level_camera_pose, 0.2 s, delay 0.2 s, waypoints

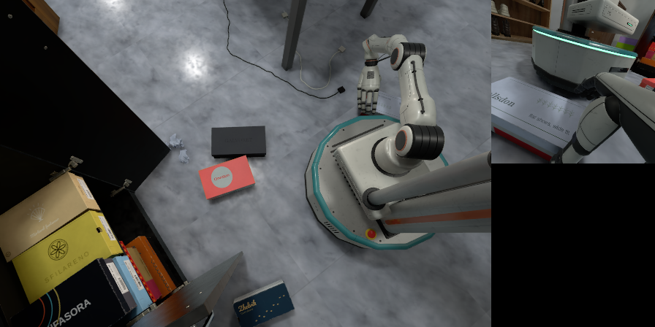R 675 1380 728, 31 88 -35, -32 -26 -91, 136, tips 21 -22 171, 30 155 173, 5 156 174, -18 157 169, -39 153 142. Base. Camera 1468, -3 97 26, 100 3 0
R669845432531588465468474409136t500500500i500500500m500500500r500500500l500500500 B500500500

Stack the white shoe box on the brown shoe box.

R669848432530589465469474409136m500499500r500500501l500501499
